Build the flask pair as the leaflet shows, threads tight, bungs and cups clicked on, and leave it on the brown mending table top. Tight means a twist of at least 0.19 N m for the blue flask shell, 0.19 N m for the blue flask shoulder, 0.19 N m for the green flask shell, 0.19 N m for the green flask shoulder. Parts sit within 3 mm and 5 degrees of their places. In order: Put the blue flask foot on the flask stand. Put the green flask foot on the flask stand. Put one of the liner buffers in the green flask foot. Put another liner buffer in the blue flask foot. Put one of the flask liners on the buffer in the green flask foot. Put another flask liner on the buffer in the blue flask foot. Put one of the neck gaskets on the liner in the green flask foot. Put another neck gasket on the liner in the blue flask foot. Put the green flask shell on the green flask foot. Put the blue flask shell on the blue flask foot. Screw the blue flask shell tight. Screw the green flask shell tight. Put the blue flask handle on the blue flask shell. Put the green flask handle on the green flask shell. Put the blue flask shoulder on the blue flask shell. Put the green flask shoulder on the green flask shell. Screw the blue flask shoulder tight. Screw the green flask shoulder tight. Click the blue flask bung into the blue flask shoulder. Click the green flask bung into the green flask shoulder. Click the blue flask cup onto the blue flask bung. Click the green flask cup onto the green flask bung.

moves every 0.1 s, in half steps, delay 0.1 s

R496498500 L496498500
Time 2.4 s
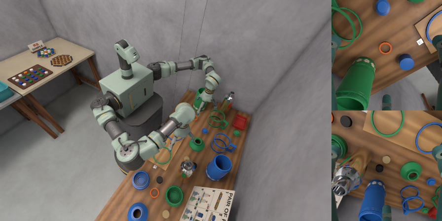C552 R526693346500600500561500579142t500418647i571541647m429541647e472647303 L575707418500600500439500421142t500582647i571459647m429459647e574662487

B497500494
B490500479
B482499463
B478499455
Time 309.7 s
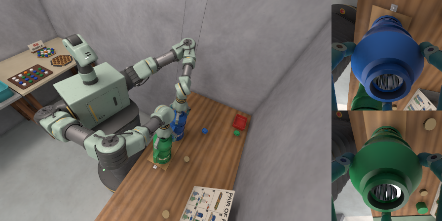C552 R504702349500600500538500408104t500439647i552529647m448529647e460626297 L529702393500600500598500520104t500562647i552472647m448471647e536621459

R496506500500616500500 L498506500500612500500
R496506502500616500500 L498504500500612500500
R496506502500616500500 L498504500500612500500
R496506502500616500500 L498504500500612500500m529518496
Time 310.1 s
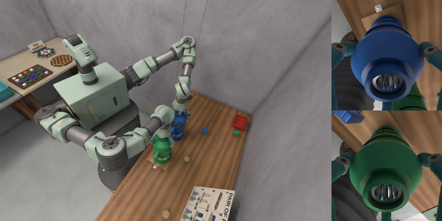C552 R504702349500600500475500403104t500439647i552529647m448529647e461628296 L529702393500600500592500460104t500562647i552472646m448471647e536618458

R496506500500616500500 L498504500500612500500
R498506500500616500500 L498504500500612500500
R498506500500616500500 L498504500500612500500
R498506500500618500500 L498506500500612500500
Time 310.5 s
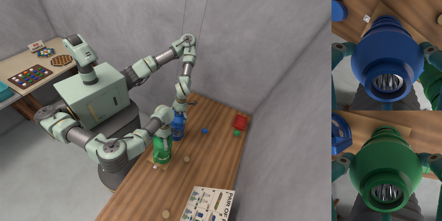C552 R504702349500600500421500438104t500439647i552529647m448529647e461631295 L529702393500600500551500414104t500562647i552472647m448471647e535614456

R498506500500618500500m532479495 L498504500500610500500
R498506500500618500500 L498504500500610500500
R498506500500616500500 L498504500500610500500
R498506500500616500500 L496504500500612500500
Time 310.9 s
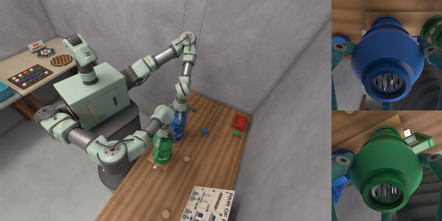C552 R504702349500600500400500499104t500439647i551529647m447529647e461634295 L529702393500600500492500400104t500562647i552471647m448471647e534610454

R498506500500616500500 L496506500500612500500
R498506498500616500500 L496504500500612500500
R498506498500616500500 L496504500500612500500t500478499i470519496m530519496
R498506498500616500500i469482496m532479495 L496504500500612500500
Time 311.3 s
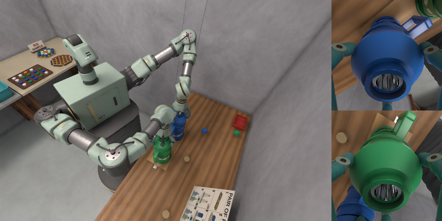C552 R504702349500600500419500559104t500439647i551529647m447529647e461638294 L529702393500600500435500424104t500562647i552471647m448471647e534606452

R498506498500618500500 L496506500502612500500
R498506498500618500500 L496506500502612500500
R498506498500618500500 L496504502500610500500
R498506498500616500500 L496504502500610502500
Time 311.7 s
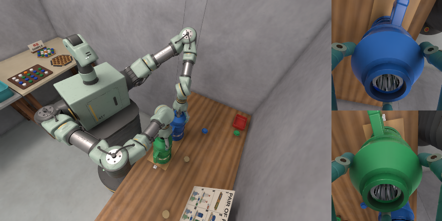C552 R504702350500600500472500596104t500439647i551529647m447529647e461642294 L529702393500600500403500476104t500562647i552472647m448471647e533602449

R498506498500616500500 L496504502500610500500
R496506498500616500500 L496506502502612500500
R496506498500616500500 L494506502500612500500
R496506498500618500500 L494504502500612500500i471519496m529518496
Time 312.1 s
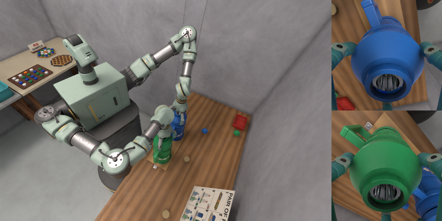C552 R504702350500600500535500594104t500439647i551529647m447529647e461647294 L529702392500600500407500537104t500562647i552472647m448472647e532599447

R496506498500618500500 L496504502500610500500
R496506498500618500500 L496504502502610500500
R496506498500614500500 L496504502502610500500
R496506498500590502500 L496504504500588500500
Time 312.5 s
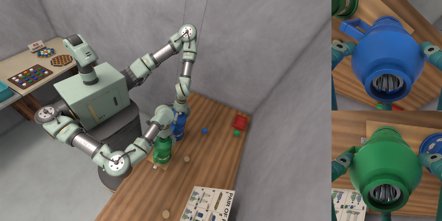C552 R504703349500600500585499553104t500439647i551529647m447529647e461653294 L529703392500600500446500584104t500562647i552472647m448472647e531596444

R496508500500556502500 L496504504500554500500
hold
R494506500 Lt500478500m528518497
R494506500500504500500
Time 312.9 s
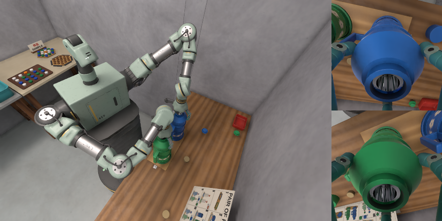C552 R504703349500600500599500517104t500439647i551529647m447529647e461664298 L529703392500600500481500598104t500562647i552472647m448472647e531595443

Ri470481496m531479495
hold
hold
R494500500t500515500i480487499m521486499 L496500504t500485500i481513499m519513499
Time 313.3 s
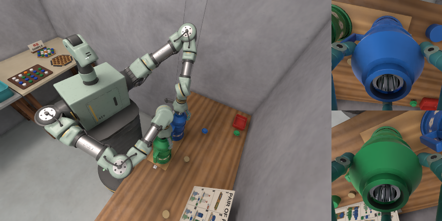C552 R504703349500600500599500515104t500439647i552528647m447529647e461664298 L529703392500600500482500598104t500562647i552472647m448472647e531595443

R494496500500492500500t500503500i495497500m505497500 L496496502500492500500t500497500i495503500m504503500
R494496500500454500500t500499500i501501500m499500500 L496494502500456500500t500501500i501500500m499500500
R494496500500412500500t500498500i502501500m498501500 L496494502500414500500t500502500i502499500m498499500
R496496498500376500500t500497500i503501500m498501500 L496494502500382500500t500503500i503498500m497499500
R496496498500362500500t500495500i504502500m496502500 L496496502500368500500t500505500i504497500m496498500
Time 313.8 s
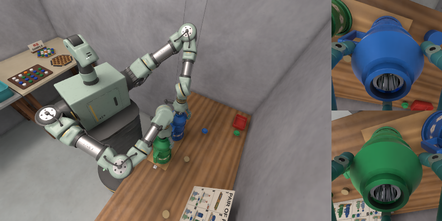C552 R504703349500600500594500534109t500437647i553530647m445530647e461663297 L529702393500600500464500593109t500565647i554471646m446470647e530595444

R496498500500358500500t500492500i508505500m493505500 L496498500500364500500t500507500i507494500m492495500
R498498500500358500500t500495500m495504500 L498498500500362500500t500504500m494495500
R498498500500356500500i504503500 L498498500500362500500i503497500m497497500
R498496500500356500500m500501500 L498498500500362500500m500499500
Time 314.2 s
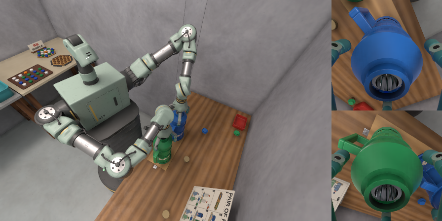C552 R504702349500600500542500591124t500429647i561535647m439534647e461655295 L529702393500600500410500543124t500571647i560466647m439466647e531598446

R496496500500356500500 L496498500500362500500
R496496500500356500500 L496498500500362500500
R496498500500358500500i499500500 L496496500500362500500
R496498500500358500500 L496496500500362500500
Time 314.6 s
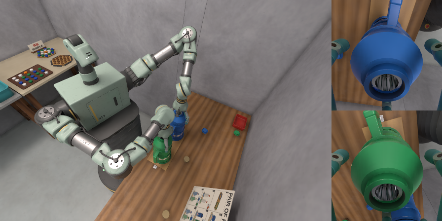C552 R504702349500600500463500593125t500429647i562536647m439535647e461647294 L529702393499600500405499467125t500571647i561465647m439465647e532601449

R496498500502358500500 L498498502500362500500
R496498500502356500500 L498498502500364500500
R498496500502356500500e500472502 L498498500500364500500e509530514
R498496500500356498500 L496498500500364498500
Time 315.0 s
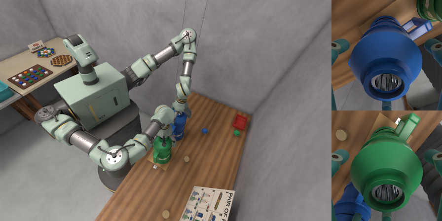C552 R504702349499600500407499537125t500429647i561536647m439535647e461640294 L529702393499600500456499410125t500571647i561465647m439465647e533605452

R498496500500356498500e500482502 L496498500502362498500
R496498500500356500500 L496498502502362500500
R496498500500356500500 L496496500500362500500
R496498500500356500500 L496496500500362500500
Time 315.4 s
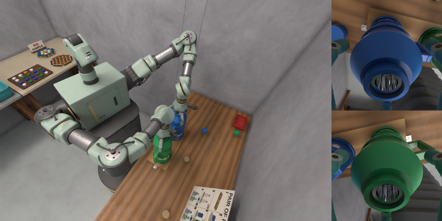C552 R504702349500600500409500458125t500429647i561536647m439535647e461636294 L529702393500600500531500405125t500571647i561465647m439465647e534609454

R496498500500356500500 L496498500500362500500
R496498500500356500500e500478506 L496498500500362500500
R496498500500356500500 L496498500500362500500
R498496500500356500500 L496496500500362500500e506530510
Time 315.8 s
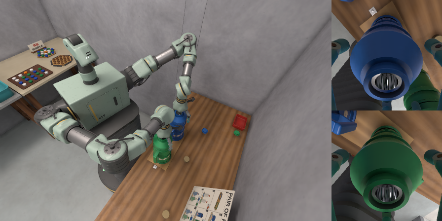C552 R504702349500600500468500405125t500429647i561536647m439535647e461631295 L529702393500600500589500454125t500571647i561465647m439465647e535613456

R498496500500356500500 L496496500500362500500
R498496500500358500500 L498498500500362500500
R496498502502358500500 L498498500500364500500
R496498500502356500500 L498498500500364500500
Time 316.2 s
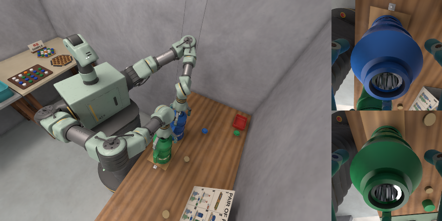C552 R504702349500600500547500411125t500429647i561536647m439535647e461627296 L529702393500600499596500529125t500571647i561465647m439465647e536617458

R496498500500356500500 L496496500500362500500
R496498500500362500500e502492506 L496498500500368500500
R496498500500388500500 L496498502502394500500
R496498500500420500500 L496498500500424500500e504514500
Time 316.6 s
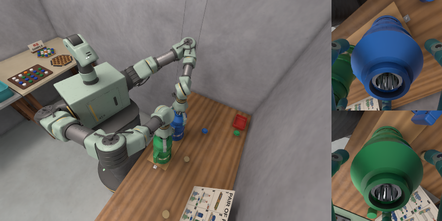C552 R504702349500600500596500472125t500429647i561536647m439535647e460624297 L529702393500600500548500588125t500571647i561465647m439465647e536620459

R498498500500446500500 L498498500500448500500
R498496500500458500500 L496496500500458500500
R498496502500460500500e502490508 L496496500500462500500
R496496500500460500500 L496496500500462500500e502512500
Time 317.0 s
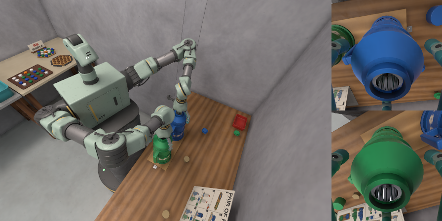C552 R504702349500600500599500512125t500429647i561536647m439535647e460624298 L529702393500600500512500599125t500571647i561465647m439465647e537622459

R496498500500462500500 L496498500500464500500e506542506
R496498500500470500500 L498498500500472500500e506548510
L498498502
hold
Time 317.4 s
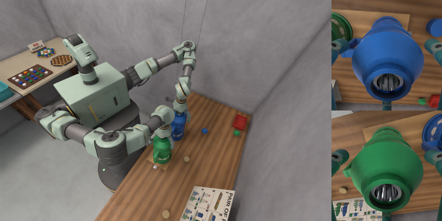C552 R504702349500600500594500533125t500429647i561536647m439535647e460622298 L529702393500600500492500600125t500571647i561465647m439465647e537626460

hold
hold
Rt500503500i498499500m502499500 Lt500497500i498501500m502501500
Rt500511500i491494500m509495500 Lt500488500i490505500m509505500
Rt500512500i490494500m510494500 Lt500488500i489506500m510506500
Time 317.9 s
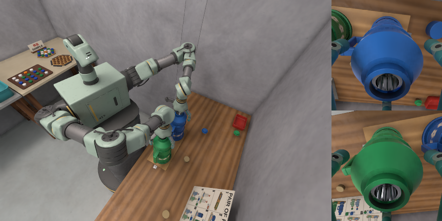C552 R504702349500600500593500536122t500431647i560535647m440534647e460622298 L529702393500600500489500599122t500569647i560466647m440465647e537628461

Rt500509500i491495500m509495500 Lt500491500i496502500m509505500
Rt500501500i497498500m503498500 Lt500506500m500500499
R496502500t500510501i480488500m520489500 L496500500t500496501i486508500m513507500
R496508500t500524499i464479494m537479494 L496506500t500480500i469518496m529517497
R496514500t500532497i456475489m545475489 L496510500t500466497i455526489m544525490
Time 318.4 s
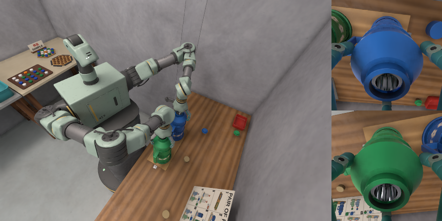C552 R504702349500600500593500536106t500439647i553530647m447530647e460622298 L529702393500600500489500599108t500564647i553470647m447469646e537628461

R496516500 L496514502m544525490
Ri457477490m544477490 L498514502i457524489m543524490
Rt500530498i458477491m543477491 L498514502t500470498i460522491m541523492
Rt500527498i460478492m540478492 Lt500473498i463521492m538521493
